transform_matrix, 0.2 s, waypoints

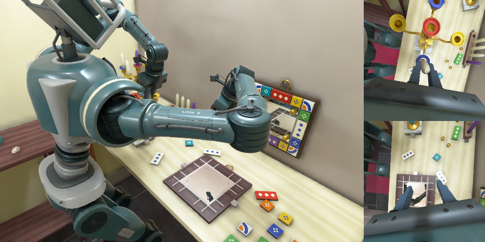R 417 -224 242, -12 41 -90, 96 26 0, 61. L 303 29 280, 1 36 -93, 100 0 1, 18. Base. Camera -180 -712 707, 57 63 -53, 75 -66 1
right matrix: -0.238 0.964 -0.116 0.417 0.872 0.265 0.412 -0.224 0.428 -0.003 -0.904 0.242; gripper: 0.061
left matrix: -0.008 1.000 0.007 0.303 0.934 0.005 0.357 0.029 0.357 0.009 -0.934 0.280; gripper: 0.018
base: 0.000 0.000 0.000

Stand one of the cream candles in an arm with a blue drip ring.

right matrix: -0.238 0.964 -0.116 0.416 0.872 0.265 0.412 -0.224 0.428 -0.003 -0.904 0.242
left matrix: -0.007 1.000 0.005 0.303 0.932 0.005 0.362 0.029 0.362 0.008 -0.932 0.268; gripper: 0.012
